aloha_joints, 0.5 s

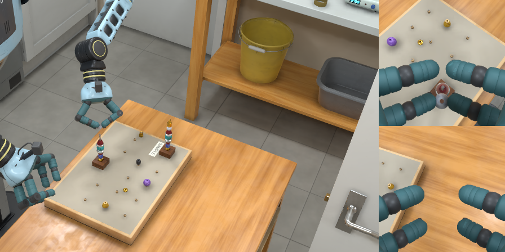R joints 79 88 -82 123 72 -45 112, 521 -303 1121, 66 24 -71, 34 -94 0, 27, tips 19 -22 109, 19 22 109, -19 22 109, -19 -22 109. L joints 91 40 -109 123 -136 41 -35, 461 -15 1048, 46 -54 -71, -77 -64 0, 5, tips 19 11 108, 19 -10 107, -19 -13 108, -19 13 108. Torso joints 805. Base. Camera 1072 -954 2086, -27 70 -67, 90 42 8
[1.594, 0.704, -1.896, 2.142, -2.373, 0.710, -0.616, 0.04, 0.019, 0.011, 0.108, 0.019, -0.010, 0.107, -0.019, -0.013, 0.108, -0.019, 0.013, 0.108, 1.386, 1.534, -1.434, 2.155, 1.264, -0.787, 1.961, 0.25, 0.019, -0.022, 0.109, 0.019, 0.022, 0.109, -0.019, 0.022, 0.109, -0.019, -0.022, 0.109, 0.805, 0.000, 0.000, 0.000]

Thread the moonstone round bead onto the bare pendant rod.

[1.582, 0.662, -1.888, 2.098, -2.371, 0.708, -0.614, 0.04, 0.019, 0.010, 0.108, 0.019, -0.010, 0.107, -0.019, -0.010, 0.107, -0.019, 0.011, 0.108, 1.386, 1.534, -1.434, 2.156, 1.264, -0.787, 1.961, 0.25, 0.019, -0.022, 0.109, 0.019, 0.022, 0.109, -0.019, 0.022, 0.109, -0.019, -0.022, 0.109, 0.805, 0.000, 0.000, 0.000]
